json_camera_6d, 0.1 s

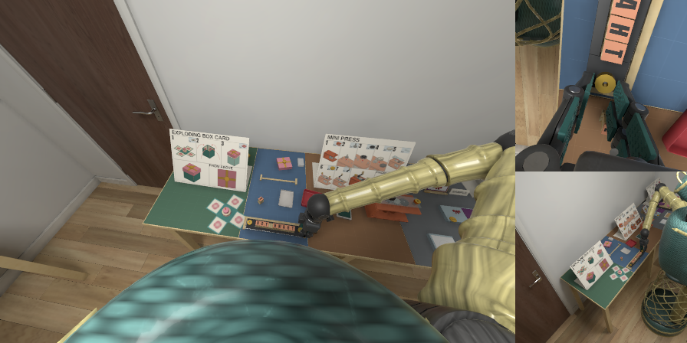R 214 264 773, 0 62 78, 23 -76 61, 28. Base. Camera 818, 0 -62 -78
{"arm": {"position": [0.214, 0.264, 0.773], "rotation": [-0.973, -0.183, 0.143, 0.232, -0.760, 0.608], "gripper": 0.028}, "base": [0.000, 0.000, 0.000]}

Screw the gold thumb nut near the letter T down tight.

{"arm": {"position": [0.214, 0.257, 0.778], "rotation": [-0.972, 0.182, -0.149, -0.235, -0.759, 0.607], "gripper": 0.028}, "base": [0.000, 0.000, 0.000]}
